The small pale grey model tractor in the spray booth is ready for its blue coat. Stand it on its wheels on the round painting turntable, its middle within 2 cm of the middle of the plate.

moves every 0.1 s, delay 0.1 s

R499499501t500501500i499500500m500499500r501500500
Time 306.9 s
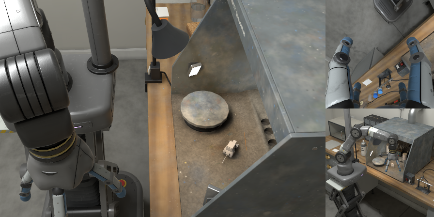C547 R469617313500600500600500505126t500427623i572500623m500572623r428500623e440552375

R503496505500498499500t500512500i488500500m500488500r512500500
R510492510499496498500
R520486516499494497500t500511499i489500499m500489499r511500499
R529481522499491496500t500507499i490500499m500490499r510500499
R535479525498488496500t500506500i489500500m500489500r511500500
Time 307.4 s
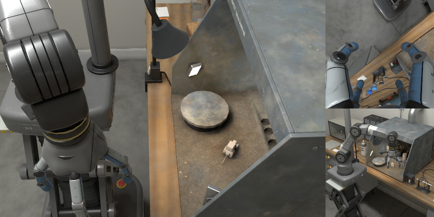C547 R475613317503600500599497512106t500440623i559500623m500559623r441500623e441551378

R537478527498487495500t500505500i488500500m500488500r512500500
R538477528498487495500t500505500i488500500m500488500r512500500
R537477528498488495500t500507500i488500500m500488500r512500500
R537477528498488495500t500508500i488500500m500488500r512500500
R537477527497488495500t500509500i488500500m500488500r512500500
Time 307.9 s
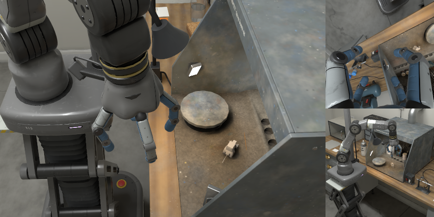C547 R499600333513599497592489537077t500451623i541500623m500541623r459500623e446549386

R537477527497488495500t500509500i488500500m500488500r512500500
R537477527497487495500t500510500i493500500m500493500r507500500
R534479525497488495500t500512500i495500500m500495500r505500500
R530482522497490496500t500512500i496500500m500496500r504500500
R523485517498493496500t500503499i494500498m500494498r506500498
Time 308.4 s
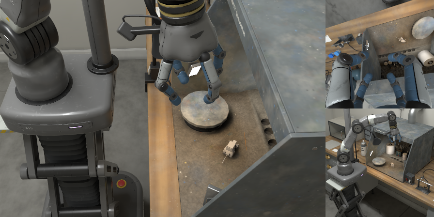C547 R520588347522597494581486558050t500467623i530500623m500530623r470500623e453550389

R516490512499495497500t500512496i478500492m500478492r522500492
R509493507499497498500t500505499i494500498m500494498r506500498
Rt500514496i485500494m500485494r515500494
Rt500498502i511500504m500511504r489500504
R498499501500500500500
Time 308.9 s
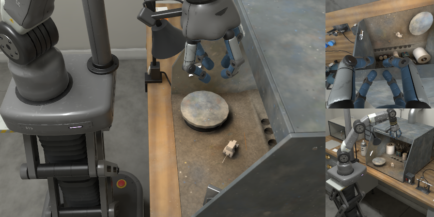C547 R525586350524597494577484562023t500479620i515500619m500515619r485500619e456552389

hold
R498500501
R498503500e501505499
R499507500e501510499
R499511501e501514499
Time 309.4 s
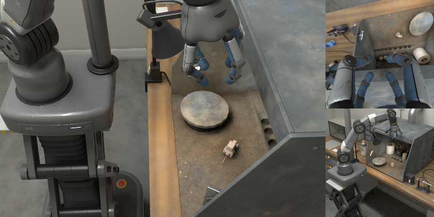C547 R525588350524597494577484562042t500472623i528500623m500528623r472500623e456553389

R499514501e501517500
R498517501e500520500
R498521501e500521500
R498524501e499520501
R498522501e499520501
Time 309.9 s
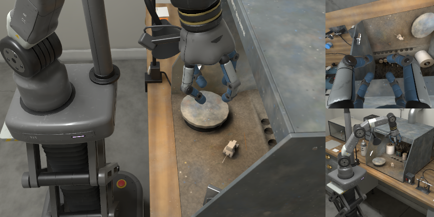C547 R525599350524597494577484562042t500472623i528500623m500528623r472500623e455563389

R499520501e500521500
R499518501e501521500
R499519501e501521500
R498519501e501521500
R498519501e500521500
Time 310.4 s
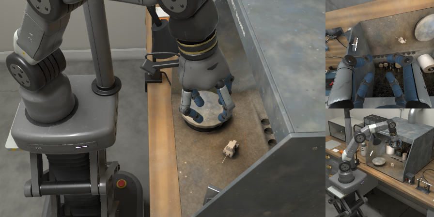C547 R525611350524597494577485562042t500472623i528500623m500528623r472500623e455574389

R498518501e501521499
R499519501e501521499
R499519501e501521499
R499519501e501521500
R499519501e501521500
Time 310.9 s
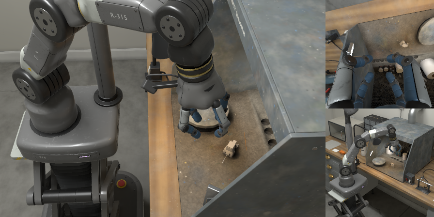C547 R525621350524597494577484562042t500472623i528500623m500528623r472500623e455584389

R499520501e500521500
R498519500e501521500
R498519500e500521500
R499519501e501521500
R499518501e501521500
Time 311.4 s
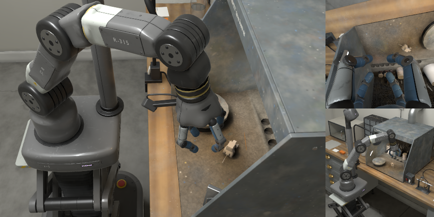C547 R525632350524597494577484562042t500472623i528500623m500528623r472500623e455595389

R499519501e501521500
R499520501e500521500
R499520501e500521500
R498520501e500521500
R498519500e501522499
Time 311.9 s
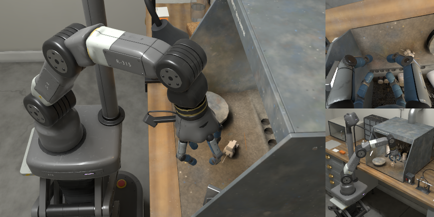C547 R525645350524597494577484562042t500472623i528500623m500528623r472500623e455609389

R499520500e501522499
R499520501e501521500
R499519501e501521500
R499519501e501521500
R499519501e501521500
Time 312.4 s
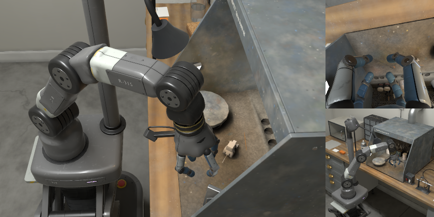C547 R525656350524597494577484562042t500472623i528500623m500528623r472500623e455620389

R499518501e501521500
R499516500e501522499
R499513500e503522498
R499509501e502516499
R499505501e501508500
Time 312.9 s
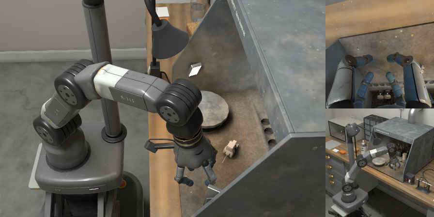C547 R525665350524597494577485562042t500472623i528500623m500528623r472500623e456631389

hold
hold
hold
hold
R506502503499498499500
R515503506499497498500
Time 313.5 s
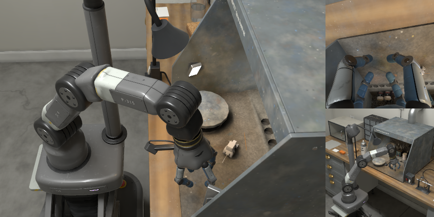C547 R526666350525597494576484563042t500472623i528500623m500528623r472500623e456632389

R526505511498495498500
R533506515497492497500
R534505522496490497500
R533504529495489498500
R526501535494489500500
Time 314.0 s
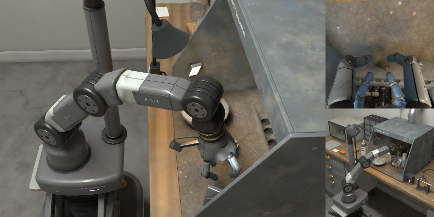C547 R543669360529595492565486575042t500472623i528500623m500528623r472500623e467638391

R518499538493489501500
R509497536494490501500
R502495531496491502500
R498495523497494502500
R497497516498496502500
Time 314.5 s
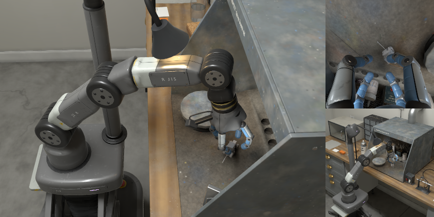C547 R548668377528595488552495585042t500472623i528500623m500528623r472500623e470639398

R497498508
R499499503
hold
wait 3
R498499500
R498498500
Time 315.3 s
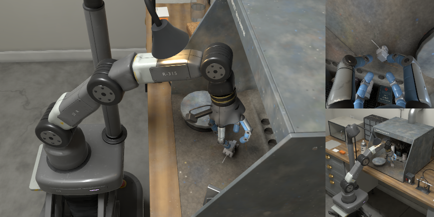C547 R548667380527595487550497586042t500472623i528500623m500528623r472500623e470638400

R498498500
hold
hold
R501505501500502499500
R503511501501503499500t500504500i495500500m500495500r505500500
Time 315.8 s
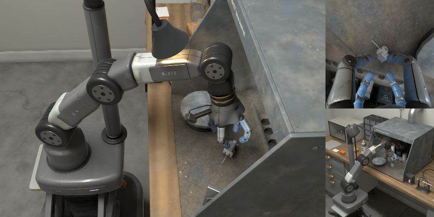C547 R548667379527595487551497586042t500472623i528500623m500528623r472500623e470638400

R503514500501503500500
R501516500t500501500i499500500m500499500r501500500
R499513501t500504499i494500498m500494498r506500498
R498509501t500499500i499500500m500499500r501500500
R499504500t500503499i494500498m500494498r506500498
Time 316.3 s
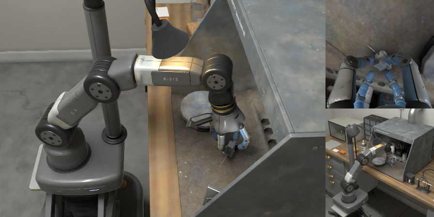C547 R549676380527595487554496584032t500477622i522500622m500522622r478500622e468636400

Rt500506498i491500497m500491497r509500497
Rt500509497i488500495m500488495r512500495
Rt500502501i499500502m500499502r501500502
Rt500500502i501500503m500501503r499500503
Rt500497501i503500502m500503502r497500502
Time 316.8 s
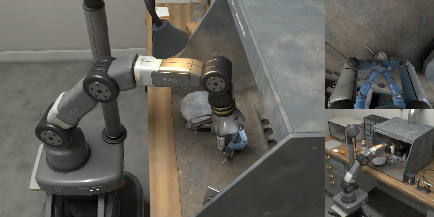C547 R549676380527595487554496584022t500481622i515500621m500516622r484500622e468636400

Rt500504499i495500499m500494498r506500498
Rt500509496i490500495m500488494r512500494
hold
hold
Rt500506498m500492496
hold
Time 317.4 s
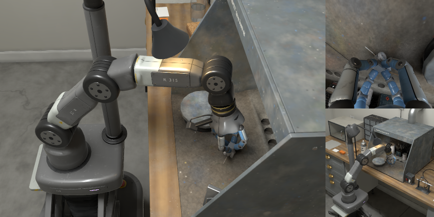C547 R549676380527595487554496584016t500484621i513500621m500513621r486500621e468636400

hold
R502491504498500499500
R505484511497501498500
R508483525493501495500
R509483536490501491500
